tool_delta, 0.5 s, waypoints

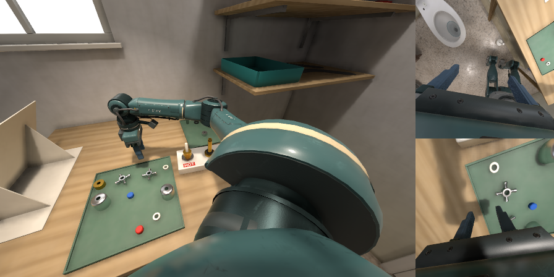R -279 399 424, 1 100 0, 28 0 -96, 49. L -380 147 -194, 0 100 0, 49 0 87, 110. Base. Head -61 38. Camera 1310, 0 61 79, 100 0 0

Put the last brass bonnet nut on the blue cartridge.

R331561537501499492500 L500500500500500500500 B500500500
